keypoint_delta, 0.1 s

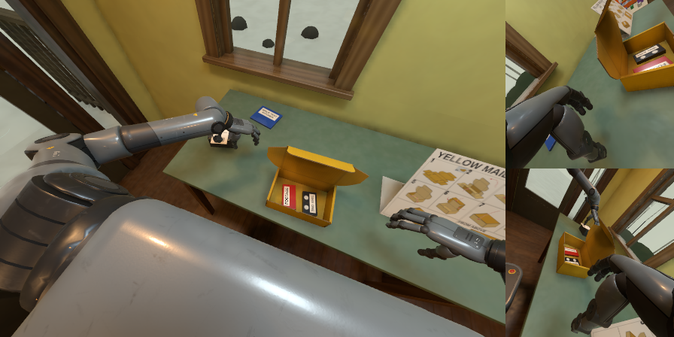R 436 504 70, -9 99 12, -62 -15 77, 82, tips 17 -2 124, 28 96 124, 6 96 124, -17 96 121. L -29 564 447, 4 100 2, -96 4 -29, 70, tips 17 -3 124, 27 -89 124, 6 -90 125, -16 -90 121. Base. Head 21 60. Camera 694, 0 87 50, 100 0 0

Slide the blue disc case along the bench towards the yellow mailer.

R501501503502501496497500503t500500500i500500500m500500500r500500500 L501502504496500497504500499t500501500i500500500m500500500r500500500 B550500501
